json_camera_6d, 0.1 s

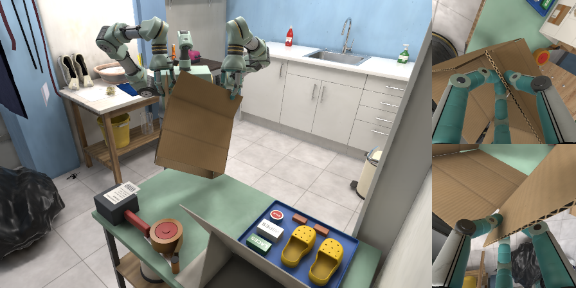R -207 -205 1122, 7 96 27, -95 14 -28, 0, tips 0 -10 147, 6 4 146, -5 4 146. L 58 -182 1061, -8 98 20, 37 22 -90, 3, tips 0 8 146, 11 -7 142, -1 -7 144. Base. Camera 1544, 1 -87 -50
{"right": {"position": [-0.207, -0.205, 1.122], "rotation": [0.309, 0.239, -0.920, -0.949, 0.144, -0.282], "gripper": 0.000, "thumb": [0.000, -0.010, 0.147], "index": [0.006, 0.004, 0.146], "middle": [-0.005, 0.004, 0.146]}, "left": {"position": [0.058, -0.182, 1.061], "rotation": [0.925, -0.001, 0.381, 0.372, 0.219, -0.902], "gripper": 0.003, "thumb": [0.000, 0.008, 0.146], "index": [0.011, -0.007, 0.142], "middle": [-0.001, -0.007, 0.144]}, "base": [0.000, 0.000, 0.000]}

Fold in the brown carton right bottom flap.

{"right": {"position": [-0.208, -0.205, 1.122], "rotation": [0.310, 0.237, -0.921, -0.948, 0.146, -0.281], "gripper": 0.001, "thumb": [0.000, 0.004, 0.139], "index": [-0.010, -0.005, 0.135], "middle": [0.010, -0.006, 0.135]}, "left": {"position": [0.058, -0.182, 1.061], "rotation": [0.925, -0.004, 0.379, 0.371, 0.217, -0.903], "gripper": 0.000, "thumb": [0.000, -0.005, 0.139], "index": [0.004, -0.003, 0.138], "middle": [0.008, 0.005, 0.136]}, "base": [0.010, -0.060, 0.101]}
